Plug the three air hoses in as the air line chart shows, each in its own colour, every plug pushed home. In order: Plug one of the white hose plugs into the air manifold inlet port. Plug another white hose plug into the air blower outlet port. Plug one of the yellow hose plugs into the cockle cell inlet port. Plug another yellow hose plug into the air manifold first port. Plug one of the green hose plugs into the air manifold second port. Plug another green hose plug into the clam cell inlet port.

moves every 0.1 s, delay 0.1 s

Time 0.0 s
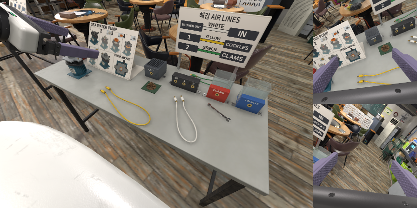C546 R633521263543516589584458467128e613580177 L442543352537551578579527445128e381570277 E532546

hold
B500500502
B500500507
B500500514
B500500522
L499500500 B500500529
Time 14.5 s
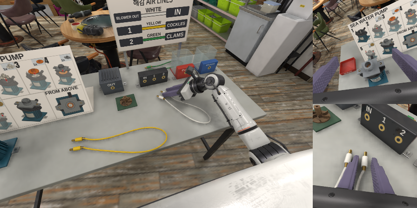C550 R513628370435564541553500585030e584600274 L367541264465551579593527524128e383568169 E483550

R500500500499500500470
hold
hold
hold
hold
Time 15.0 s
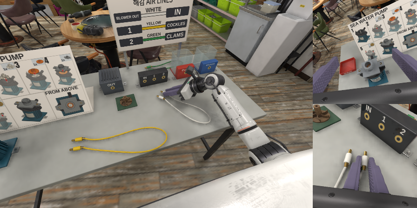C550 R513628370435564540553501585017e584600275 L367541264465551579593527524128e383568169 E483550

hold
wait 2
R500495500
R498490500499501501500
R494485500496505503500e493501502
R489483500493510505500e487503502
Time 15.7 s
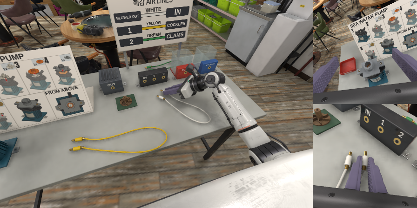C550 R513626370435564540553501584014e584600275 L367541264465551579593527524128e383568169 E483550

R482485501489516509500e481506500
R477489501485520512500e475508498
R474493502485521515500e470510494
R473496502486522516500
R474499502488522517500
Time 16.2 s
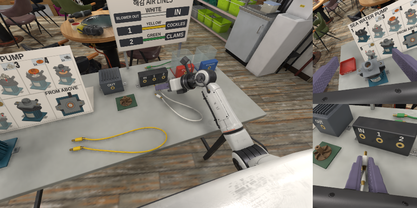C550 R502619371436561546573531561014e572604274 L367541264465551579593527524128e383568169 E483550

R475500503490522517500
R478502506492518514500
R483502509495512511500
R490502509497507506500
R495501507499503502500
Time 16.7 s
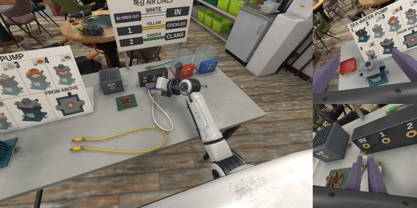C550 R489620374438552558575561525014e556608267 L367541264465551579593527524128e384568169 E483550

R498500504
hold
hold
hold
R499500503
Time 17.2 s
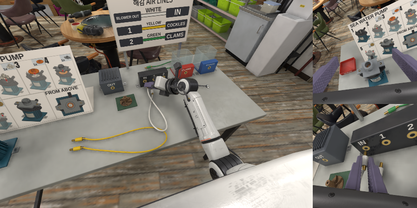C550 R488620376438552559575562524014e554607268 L367541264465551579593527524128e383568169 E483550

R498500506
R498500507
R498500508
R497499509
R497499509501501500500
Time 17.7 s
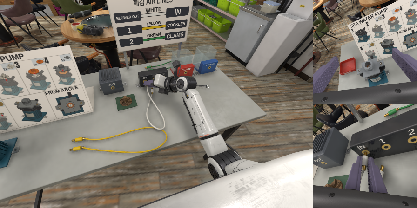C550 R487620379438552559575562524014e553606271 L367541264465551579593527524128e383568169 E483550

R497499511502502501500
R497499512502502501500
R497498512503502501500
R497499513504503501500
R498499510505504502500
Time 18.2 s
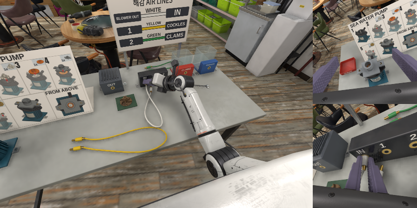C550 R486620383439551560575562524014e552605273 L367541264465551579593527524128e383568169 E483550

hold
R499499506501501500500
R500499502498499499500
R501499500
R501500499
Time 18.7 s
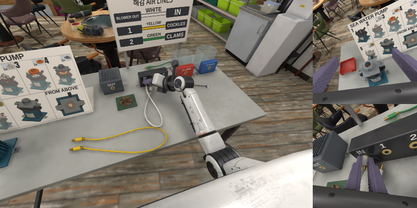C550 R486620382439551561575562524014e552605272 L367541264465551579593527524128e384568169 E483550

hold
hold
R500500500
R500500502500500500513
hold
hold
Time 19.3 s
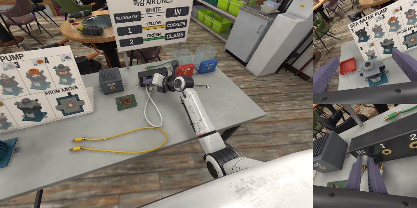C550 R486620382439550561575562524014e552605273 L367541264465551579593527524128e383568169 E483550

hold
R500500500
R503497497
R506493494500500500497e501502496
R512488491e504503494
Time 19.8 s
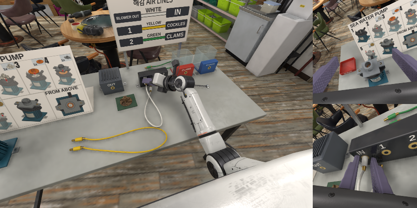C550 R487619382439550561575562524027e552605272 L367541264465551579593527524128e384568169 E483550

R515481488500500499500e507503495
R515470489500501497500e504501500
R511459491500503495500
R505449494500505493500e497490520
R501441495501506491500e508481535
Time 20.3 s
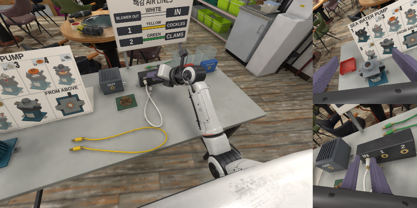C550 R494603376444553564579558521024e553606271 L367541264465551579593527524128e383568169 E483550

R500438496501506490500e519470549
R500440495500506490500e520460554
R498448489500506490500e514456548
R495457480500506491500e508457539
R489474465499506491500e504461531
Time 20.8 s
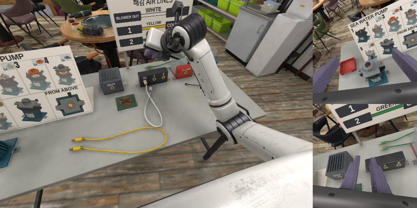C550 R494574373461560570589543513024e560589295 L367541264465551579593527524128e383568169 E483550

R484491454499506490500e500465524
R485509455499506490500e496472517
R488524463498506491500e495479512
R493541476498506491500e500483509
R497554487498505490500e504486507
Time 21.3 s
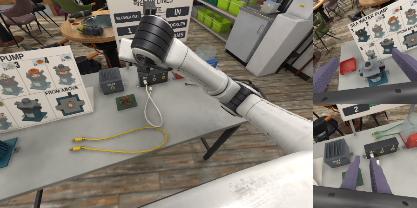C550 R487574350484566573597524499024e560571308 L367541264465551579593527524128e384568169 E483550

R500562493497505490500e502488505
R501563494497506491500e496487505
R501561494497506492500e491485506
R501556494497505492500e484487505
R501541496497504494500e484490503
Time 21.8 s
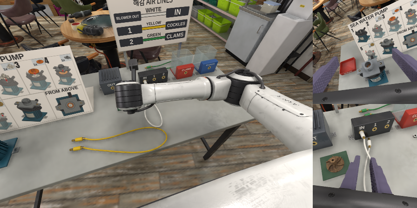C550 R487604347503569572599507488024e559563311 L367541264465551579593527524128e383568169 E483550

R500525497498502496500e488494501
R500512498e495496501
hold
hold
hold
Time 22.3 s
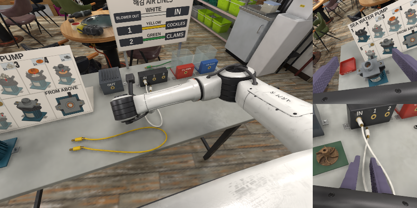C550 R487617346511570570599500484024e553560312 L367541264465551579593527524128e383568169 E483550

R500505501
R500511502e499498500
R501518504e498495501
R501522505499500500500e497496501
R501520504e498497501
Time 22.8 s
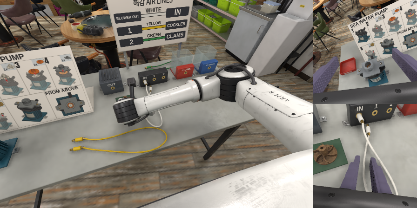C550 R488623347511571570599500484024e553559312 L367541264465551579593527524128e384568169 E483550

R500514502e496499500
R500509500e498496501
R500506500e498495501
hold
hold
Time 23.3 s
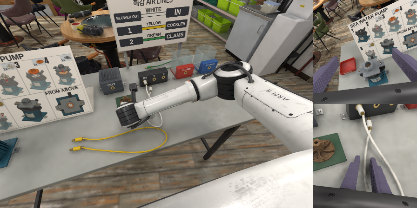C550 R488629348511571570599500484024e551558312 L367541264465551579593527524128e383568169 E483550

R500501500500500500476
hold
hold
hold
hold
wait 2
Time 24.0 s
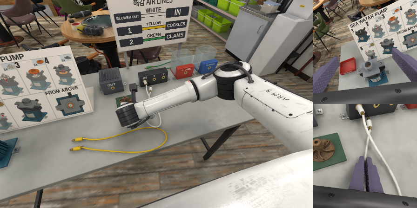C550 R488629348511571570599500484005e551558312 L367541264465551579593527524128e384569169 E483550

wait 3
R499498500
R497495498500498500500
R490492493500493500500
R485493489500489500500
R484499487500488500500
R485505488500488500500
